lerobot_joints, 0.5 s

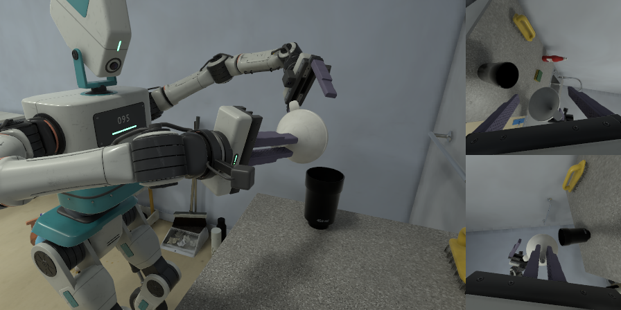R joints 99 48 -88 69 -20 47 -145, 661 -136 1170, 42 89 -16, -25 -5 -97, 16. L joints 120 22 -114 52 -18 51 -129, 688 26 1191, 41 -78 -47, 38 -32 87, 128. Torso joints 296. Camera 761 -633 1342, -36 86 -36, 92 39 1
{"right_j1.pos": 99.3, "right_j2.pos": 47.6, "right_j3.pos": -88.3, "right_j4.pos": 68.9, "right_j5.pos": -19.8, "right_j6.pos": 47.0, "right_j7.pos": -145.1, "right_grip.pos": 13, "left_j1.pos": 120.1, "left_j2.pos": 22.1, "left_j3.pos": -114.2, "left_j4.pos": 51.9, "left_j5.pos": -18.3, "left_j6.pos": 50.6, "left_j7.pos": -128.9, "left_grip.pos": 100, "t1.pos": 295.6}

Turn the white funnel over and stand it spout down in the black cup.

{"right_j1.pos": 90.3, "right_j2.pos": 47.2, "right_j3.pos": -80.8, "right_j4.pos": 71.2, "right_j5.pos": -10.0, "right_j6.pos": 41.3, "right_j7.pos": -154.6, "right_grip.pos": 10, "left_j1.pos": 117.0, "left_j2.pos": 22.9, "left_j3.pos": -112.2, "left_j4.pos": 56.5, "left_j5.pos": -16.4, "left_j6.pos": 39.0, "left_j7.pos": -128.0, "left_grip.pos": 100, "t1.pos": 293.7}
